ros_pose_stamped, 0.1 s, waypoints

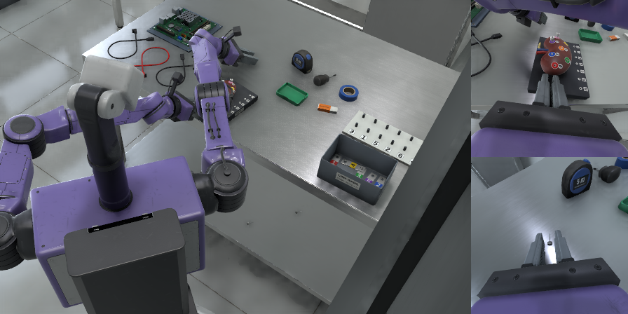R 693 -546 819, 7 -86 -51, -100 -7 -3, 23. L 498 -306 840, 41 -77 -49, -88 -47 0, 8. Camera -596 -8 1913, 61 -24 -76, -32 -95 4
right_pose: {position: {x: 0.6934, y: -0.5456, z: 0.8186}, orientation: {x: 0.630, y: -0.598, z: 0.370, w: 0.329}}
right_gripper: {position: 0.0230}
left_pose: {position: {x: 0.4985, y: -0.3056, z: 0.8401}, orientation: {x: 0.740, y: -0.446, z: 0.431, w: 0.259}}
left_gripper: {position: 0.0085}

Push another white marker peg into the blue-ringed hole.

right_pose: {position: {x: 0.6941, y: -0.5457, z: 0.8168}, orientation: {x: 0.631, y: -0.598, z: 0.369, w: 0.328}}
left_pose: {position: {x: 0.4983, y: -0.3062, z: 0.8372}, orientation: {x: 0.742, y: -0.448, z: 0.428, w: 0.257}}
left_gripper: {position: 0.0092}
